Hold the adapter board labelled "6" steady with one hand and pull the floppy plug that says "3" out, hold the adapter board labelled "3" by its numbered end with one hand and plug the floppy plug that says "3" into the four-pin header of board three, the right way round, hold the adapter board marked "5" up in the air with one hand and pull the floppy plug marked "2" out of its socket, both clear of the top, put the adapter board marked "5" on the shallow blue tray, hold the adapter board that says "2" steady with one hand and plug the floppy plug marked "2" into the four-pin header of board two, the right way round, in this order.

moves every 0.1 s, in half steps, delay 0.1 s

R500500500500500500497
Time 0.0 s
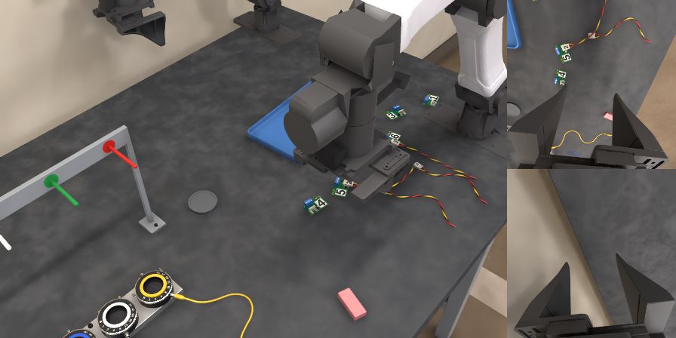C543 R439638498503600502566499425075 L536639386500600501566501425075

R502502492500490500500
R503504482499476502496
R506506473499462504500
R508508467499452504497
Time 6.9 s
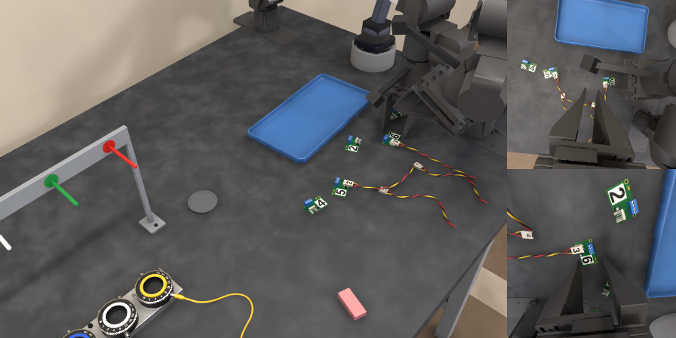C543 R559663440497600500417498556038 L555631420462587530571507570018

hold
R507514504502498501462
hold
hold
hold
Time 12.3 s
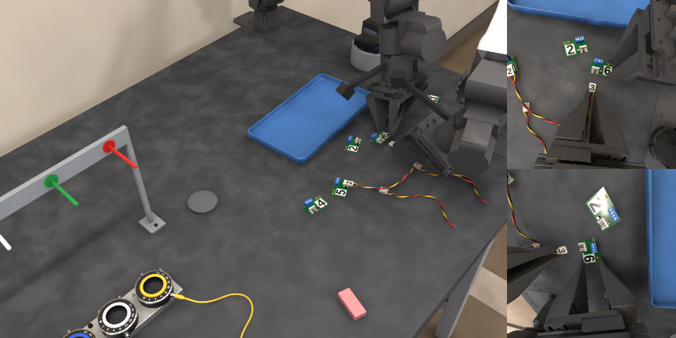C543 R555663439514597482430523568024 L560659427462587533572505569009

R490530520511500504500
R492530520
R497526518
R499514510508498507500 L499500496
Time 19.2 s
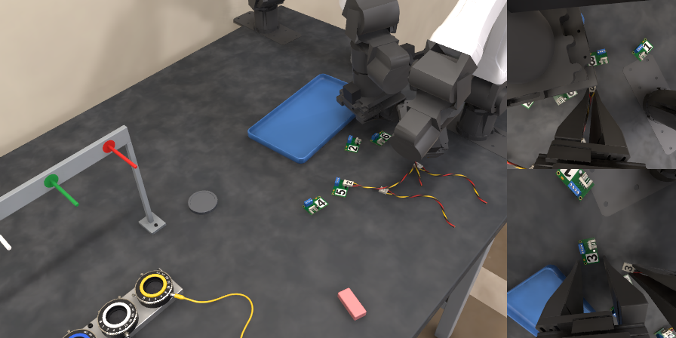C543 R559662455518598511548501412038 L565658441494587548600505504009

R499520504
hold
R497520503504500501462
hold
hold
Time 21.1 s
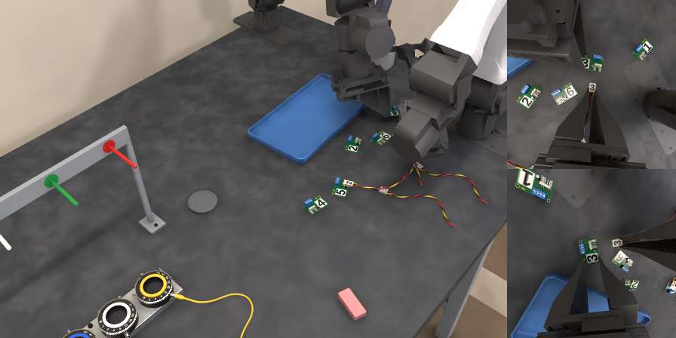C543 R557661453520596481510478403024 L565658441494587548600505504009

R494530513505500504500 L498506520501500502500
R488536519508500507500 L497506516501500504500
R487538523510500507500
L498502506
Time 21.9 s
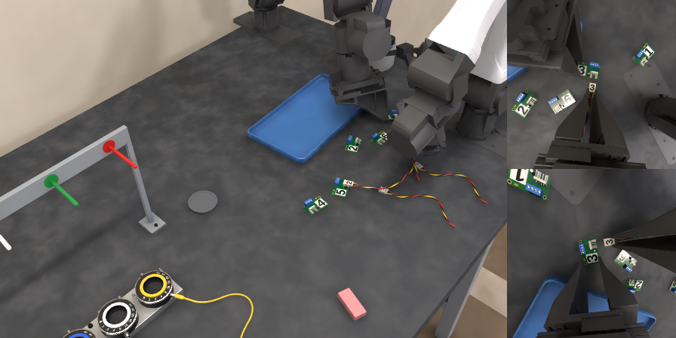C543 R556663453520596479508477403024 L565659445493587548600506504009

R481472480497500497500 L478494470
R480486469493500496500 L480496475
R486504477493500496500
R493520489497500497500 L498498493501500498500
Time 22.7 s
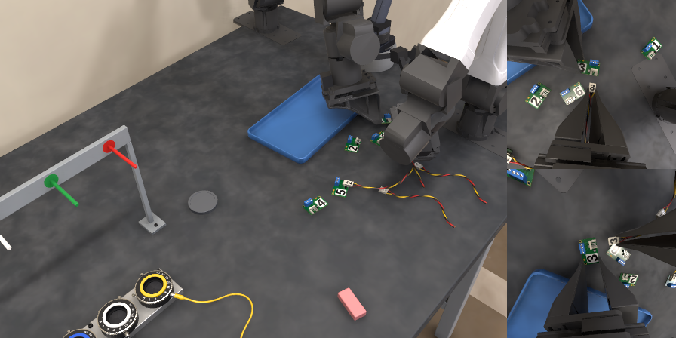C543 R552663449521595478507476403024 L561659440493587549600506504009

hold
L496504513
L494510527500502500500
L496510528
L499506518
L499502510
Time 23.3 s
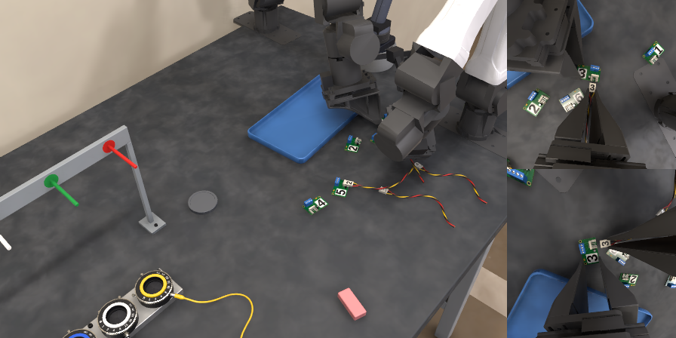C543 R552663450521595478507476403024 L560660444494587549600505503009

hold
hold
R488532519510500507500 L505502506504500501500
R486528519 L506502506506500500500
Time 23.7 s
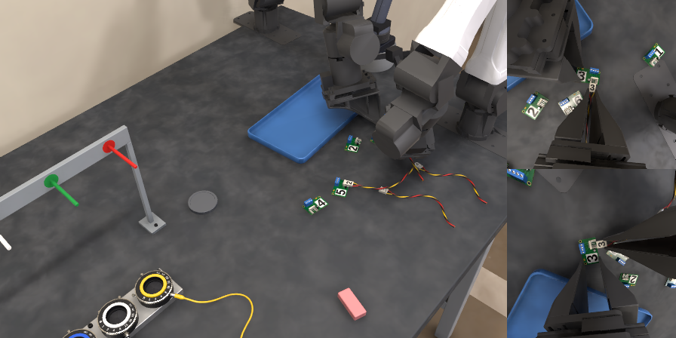C543 R552663450521595478508476403024 L560660444494587548600506503009

L508502509
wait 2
L510500509505500497500
L514500510
L514500510506502495500
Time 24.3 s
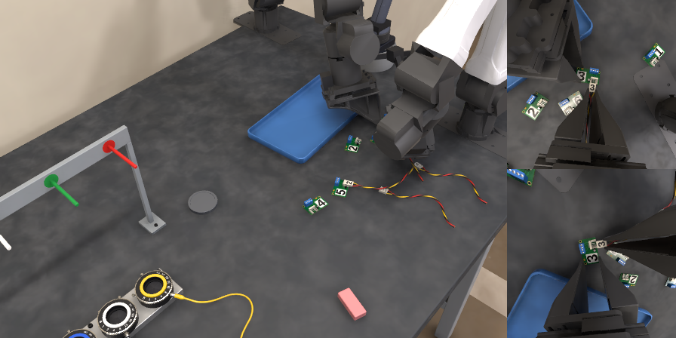C543 R552663450521595478508476403024 L560660444493587549600506503009

hold
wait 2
L504498501502500499500
L500496494500500500500
L498496493
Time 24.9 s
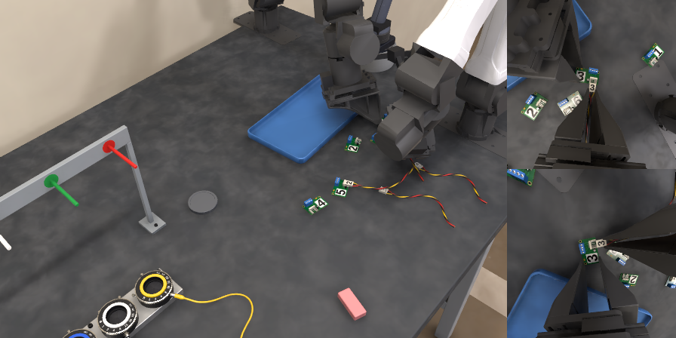C543 R552663450521595478508476403024 L561660444493587550600506503009

hold
hold
hold
L501500504499500502500
L501500511
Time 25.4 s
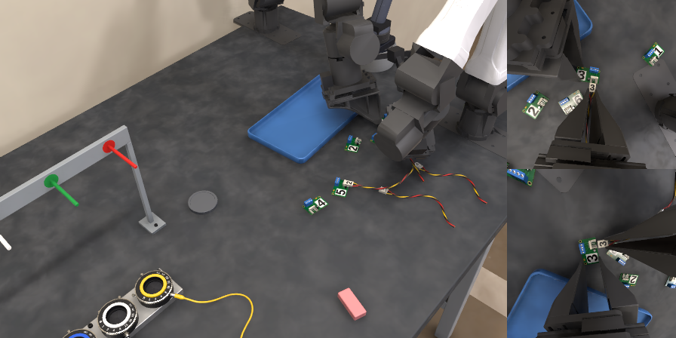C543 R552663450521595478508476403024 L561660444493587549600506503009

hold
L500500506
hold
hold
L504500507502502499500
L507500511505502497500
L509500511
hold
hold
L511500512506502495500
L513500512
L515500513506502494500
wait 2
L508500500503500497500
L502498492502498499500
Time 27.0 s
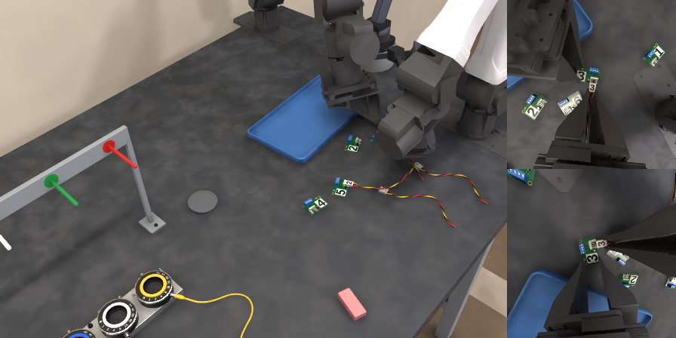C543 R552663450521595478508476403024 L561660444492587549600507503009

L500498492
hold
L499496498500500500500
hold
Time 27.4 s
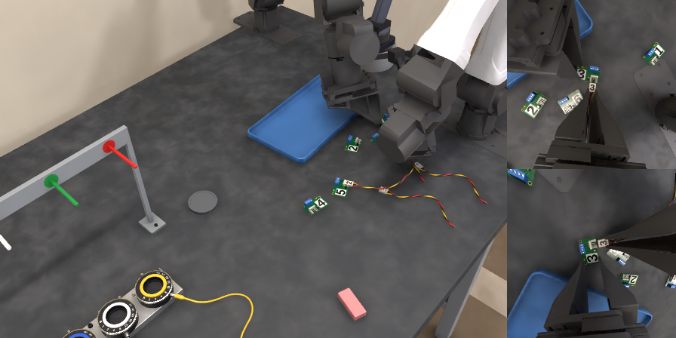C543 R552663450521595478508476403024 L561660444492587549600507504009

hold
L500498506
L500498513501502502500
hold
L500500508
hold
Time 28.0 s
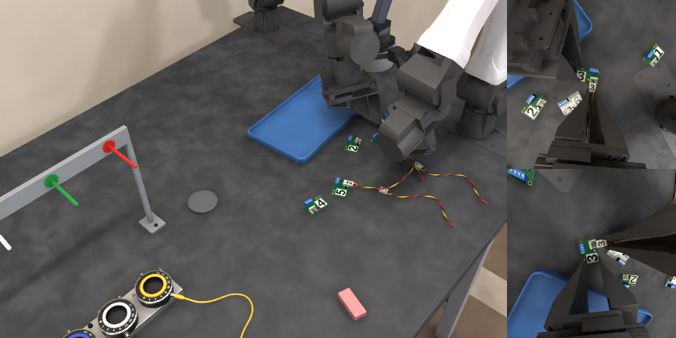C543 R552663450521595478508476403024 L561660445492586550600507503009

hold
L504500507501502498500
L506500508
L506500508501502498500
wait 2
R471536491503510511500 L513490525512500495500
R456546468495518515500 L522482544524500491500
R443552447490526520500 L530472566536498486500
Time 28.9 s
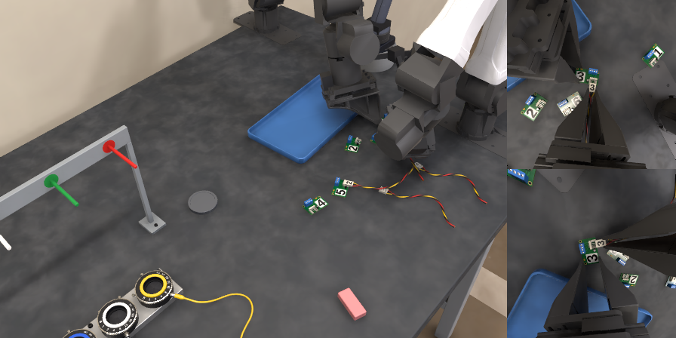C543 R552663449521595478508476403024 L561660445493586550600507503009

R432558429483532522500 L539462585546496481500
R426560421480536523500 L545452598551496476500
R423560416478538525500 L550444603558496474500
R421560415 L551444601
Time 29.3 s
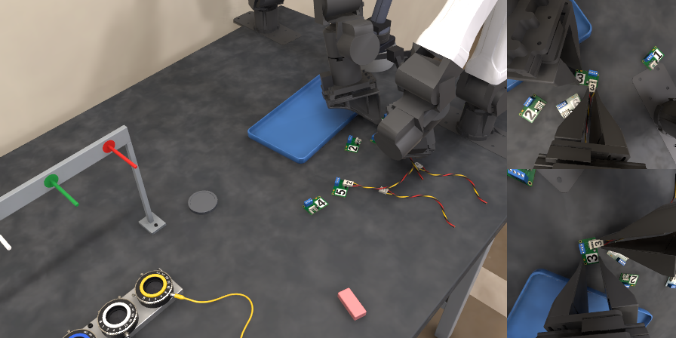C543 R552663449521595477507476403024 L561660447493586551600506504009

R424560420 L548444590553496477500
R439552446487528521500 L533462564538498485500
R456548480497516516500 L519482535519500491500
R464556529516504517500 L502496507504500499500
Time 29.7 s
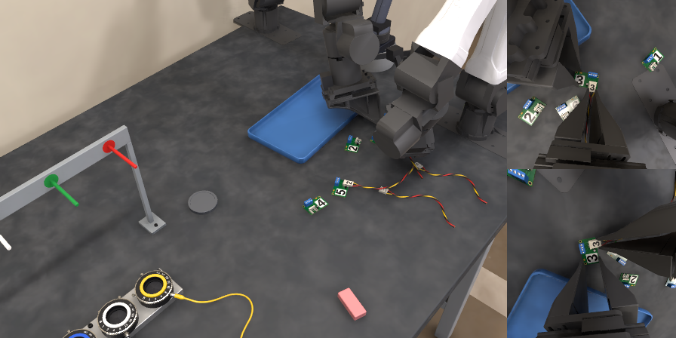C543 R552663450521595478508476403024 L561661447493586551600506504009

R471566575530496518500 L487506481490500505500
R473566582534494519500 L484506478489500507500
R473566580 L483506480489500507500
R470566577
hold
R471564573533496516500 L485506481
R480548552523498513500 L489504488494500505500
R489532530512500508500 L493500496498500501510
R487530528512500508500 L495500496500500500506
R487530528
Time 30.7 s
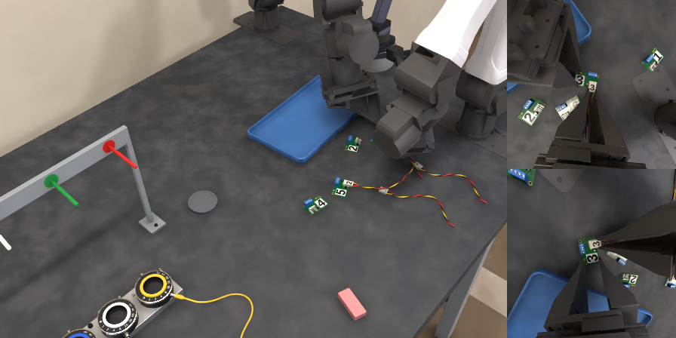C543 R553663450522595477508475404024 L561661447493586551600506504018

hold
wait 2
R488524526510500507500 L495498494
R495494515507498504500 L498492485498500501500
R500466506504496501500 L501484477
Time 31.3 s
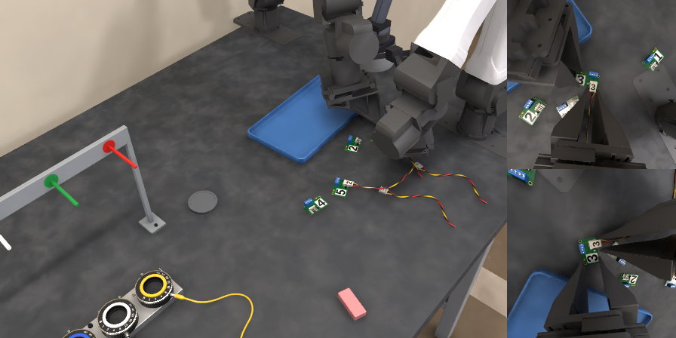C543 R552663450522595477508475404024 L560661446493586551600506504015

R508464502510488501500 L513478472498498501500
R516474501514480502500 L527474473496498501500
R523486501518474501500 L540476479496500499500
R522498509523472501500 L541480483
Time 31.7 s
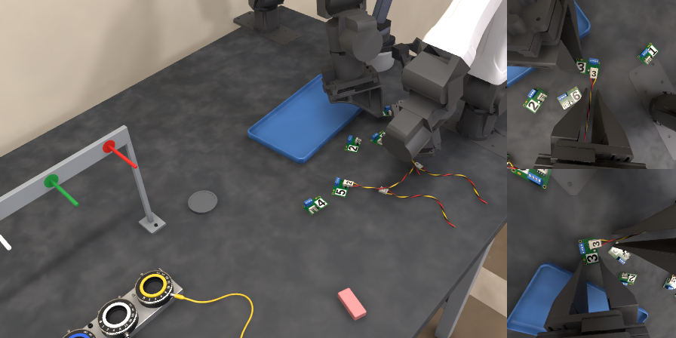C543 R553658451522597486515482403024 L563657442492586550600506505015

R522504517525472499500 L528486490
R517508520523476499500
R512516516517482499500
R509526511513488500500
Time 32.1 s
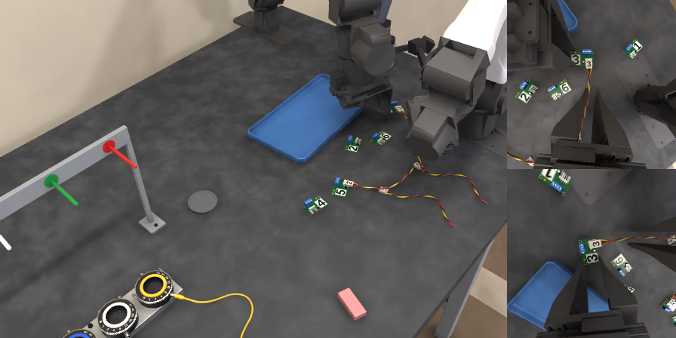C543 R556657453522597503531496405024 L569655440493587549600506504015

R506534508508492500500
R503538505506496502500
R501528502
R501518504502498501511 L502498494498500499504
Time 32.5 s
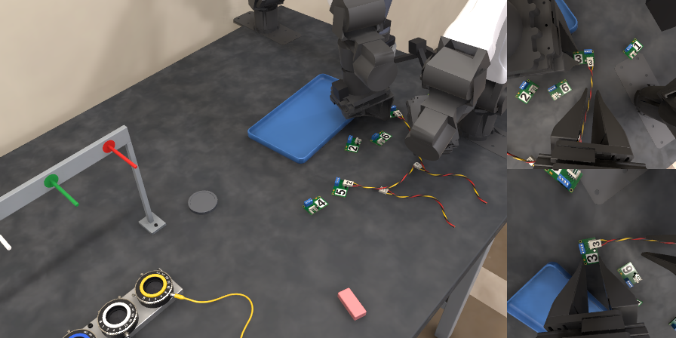C543 R557662454521597509536501407024 L569655440493587549600506504015

L503496476492504500500
L504492453482510499505
L505488430473514498500
R497512510 L506490420469518499504
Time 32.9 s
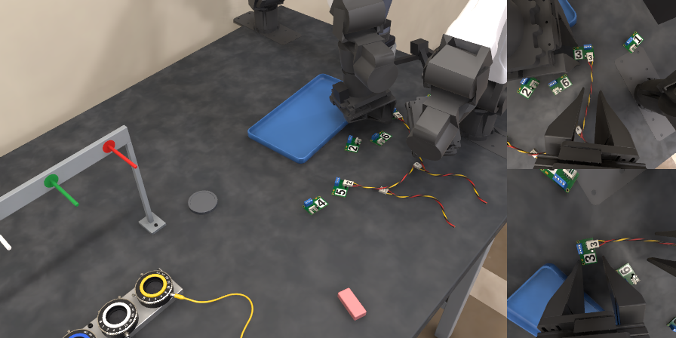C543 R557662453521597508536499407035 L569654436494590544600506501024

R493482504502500501500 L495494408461522498500
R488450498498504499500 L476500401454524499504
R483440495488512498500 L450502397447524503500
R474446490477522499491 L427500402444522506504
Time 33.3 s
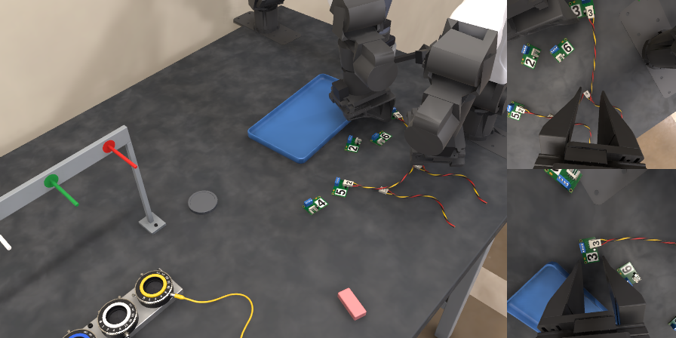C543 R556660454521597509535501406035 L568653419499598521599504486032

R468460494473526500500 L415494422447520509500
R468474501473526500485 L410492439453516511500
R470486508477524499500 L410496460459512510500
R472494510482522499500 L410500474465508510500
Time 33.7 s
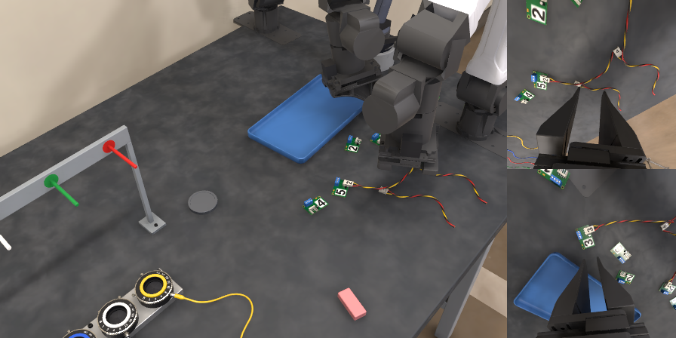C543 R551653453522597491521487403018 L553653404494599486596502472036

R474496509486518498500 L416502487472506510500
R479494508488516498500 L425500494476506509503
L434502498481506509500
R492492500 L441502501484504510500
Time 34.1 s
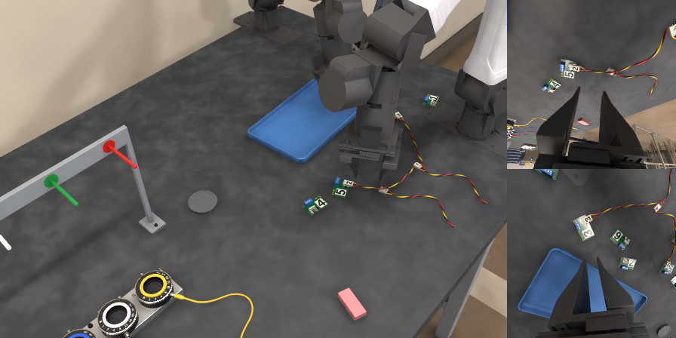C543 R547653455522596480509477403018 L538653401487594467595501467039

L451502504487502509500
L459500504489502507500
L472500502
hold
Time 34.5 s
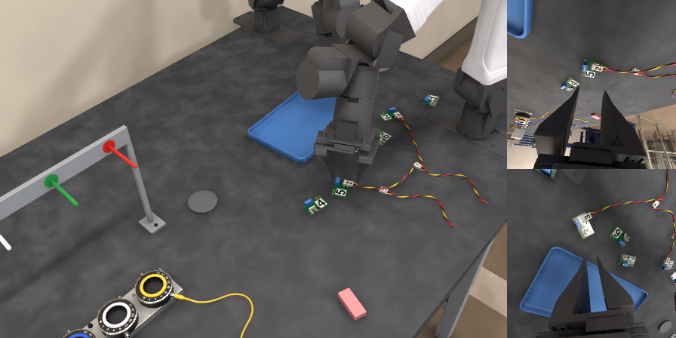C543 R547653456521595479508477403018 L529654402482590460594503465039

hold
hold
L495514494
L500530492499498502500
L502538494502500501500
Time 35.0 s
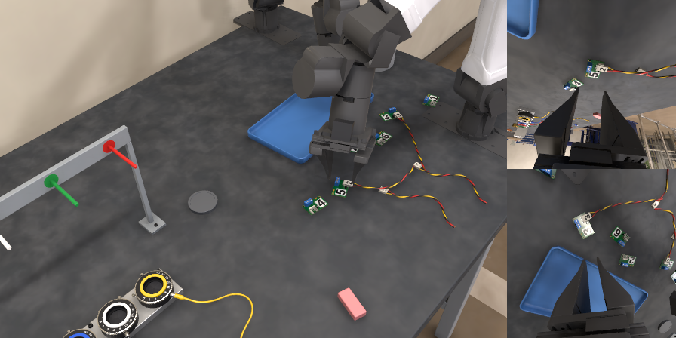C543 R547653456521595479508477403018 L528655402481589459594504465039

L505538497
L504536499
L508534502501500496500
L508526502
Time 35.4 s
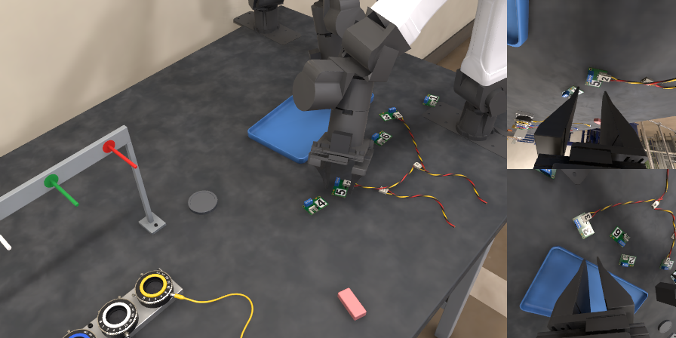C543 R547653456521595479508477403018 L527660401480589460594505465039

hold
hold
L504508499502500499461
hold
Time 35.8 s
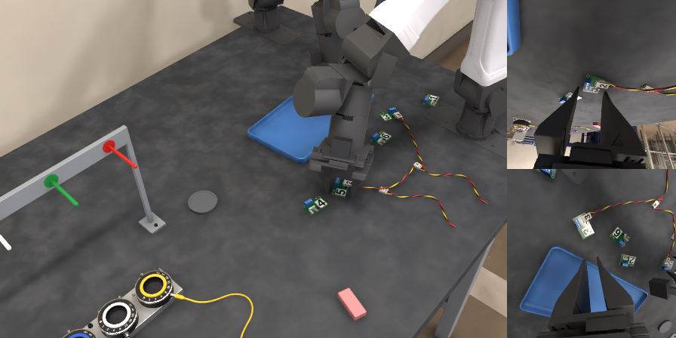C543 R547653456521595479508477403018 L528662401481590460594504465039

hold
L501510502501500498500
L499504502
L496482499500498500500
L490458499499502502500
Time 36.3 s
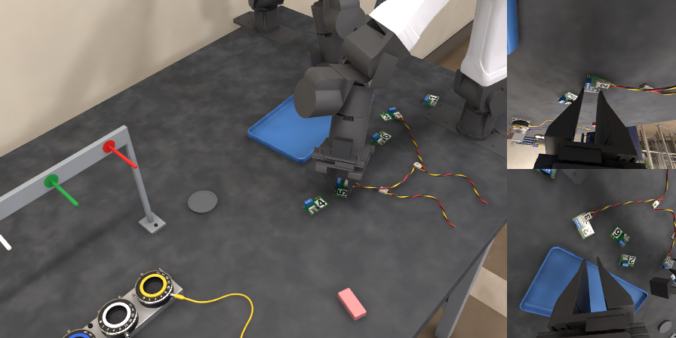C543 R547653456521595479508477403018 L528662401481590460594504465024

L484448510499514504500
L480450523498530506500
L482468532497542503500
L484486533497546503500
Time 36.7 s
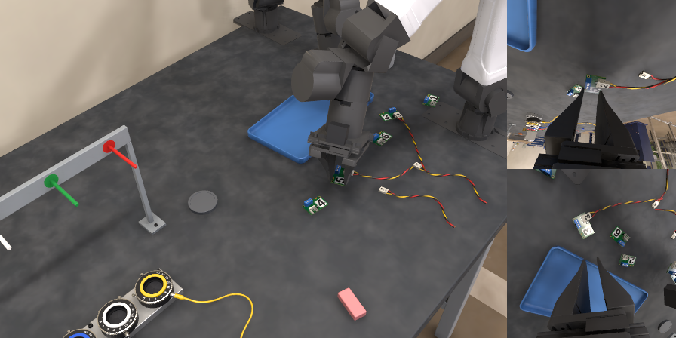C543 R547653456521595479508477403018 L526655404477590463589504454024

L485500529497544503500
L490510526497538503500
L494524521498528499500
L499536516
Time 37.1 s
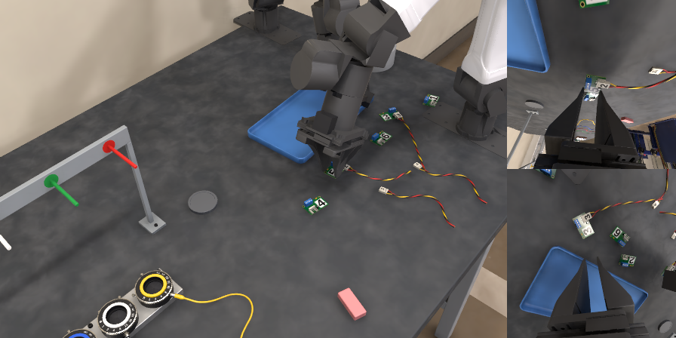C543 R547653456521595479508477403018 L524656409467589469573503432024

L502540507501506498500
L505540504
L511534505504502495500
L515526507504502493500
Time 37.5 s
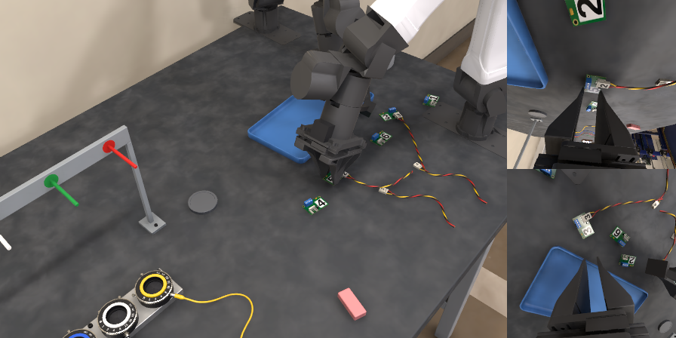C543 R547653456521595479508477403018 L524662410466589470571503429024

L517522507505502491500
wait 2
R490488497493488502505 L515520507505502491511
R485484495489472501510
R478480495487460502500 L511522512
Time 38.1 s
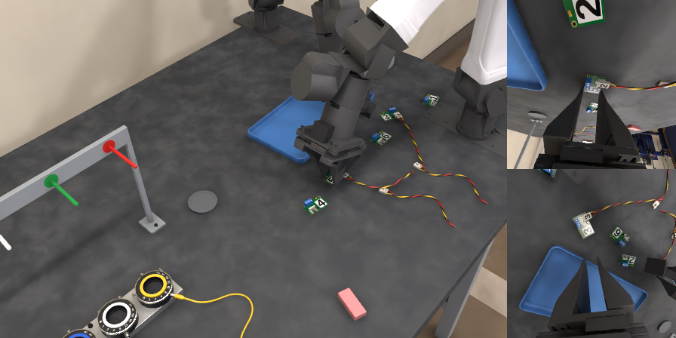C543 R546653456521595479511476404023 L525662409467589469571502429035

R477478493484452504505 L509516511506500495500
R476478490481444507500 L501484511504500499500
R472480487479438506504 L496454511505498504500
R468488482477434508500 L508442509515488505500
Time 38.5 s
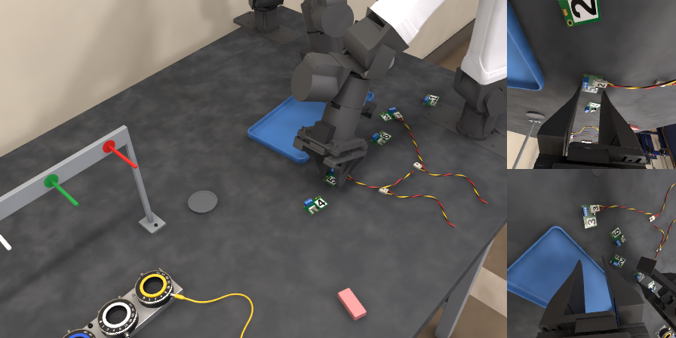C543 R542650455525594477540468414033 L525662410467589469571502429035

R467496479476434509505 L524450503527474506497
R471502472476434511500 L534466504540464506500
R473504465474434511505 L540478506547458504500
R471506458472432510500 L544486513551454503500
